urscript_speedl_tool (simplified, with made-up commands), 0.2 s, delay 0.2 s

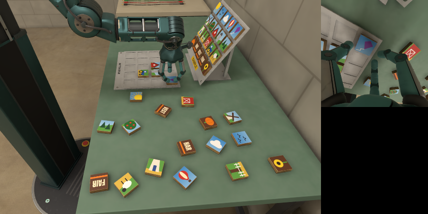R 53 511 707, 5 100 -4, 8 -4 -100, 49, tips 0 -65 153, 15 8 151, -15 8 151. Base. Camera 1378, 1 69 72, 100 -1 0

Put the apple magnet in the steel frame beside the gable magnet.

speedl(in_tool([-0.123, 0.186, -0.004, 0.03, -0.03, 0.57]), a=5)
rq_move(170)
set_thumb([0.000, 0.000, 0.000])
set_index([0.000, 0.000, 0.000])
set_middle([0.000, 0.000, 0.000])
set_base([0.000, 0.000, 0.00])
